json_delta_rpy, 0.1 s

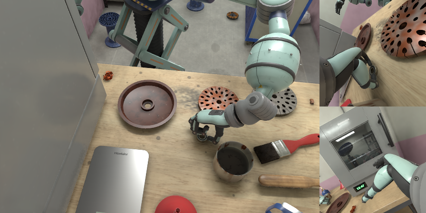R 447 -86 224, 5 93 -36, 96 5 27, 96, tips 15 -12 123, 21 106 124, 4 106 125, -13 107 122. L 376 623 5, 38 6 -92, -16 99 0, 17, tips 16 -24 107, 17 -68 108, 6 -44 67, -10 -40 60. Camera 685 761 650, -39 -41 -83, -70 72 -2

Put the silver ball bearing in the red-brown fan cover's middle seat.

{"left": {"position": {"x": -0.3, "y": -0.4, "z": 4.6}, "grip": 0.03, "ring": {"ring_x": 0.0, "ring_y": -1.0, "ring_z": -1.4}}}
